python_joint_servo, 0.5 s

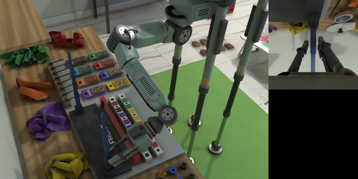R joints -12 108 -111 97 -136 89 -66, 742 446 884, 90 3 -43, -4 100 -1, 31. Torso joints 601. Base. Camera 915 1002 1742, -31 -67 -68, -91 42 0
arm.servo_j([-0.202, 1.879, -1.938, 1.695, -2.381, 1.557, -1.154])
arm.gripper.move(0.031)
torso.move(0.601)
base.move(0.000, 0.000, 0.000)

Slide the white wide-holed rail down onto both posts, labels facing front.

arm.servo_j([-0.204, 1.899, -1.909, 1.744, -2.345, 1.609, -1.128])
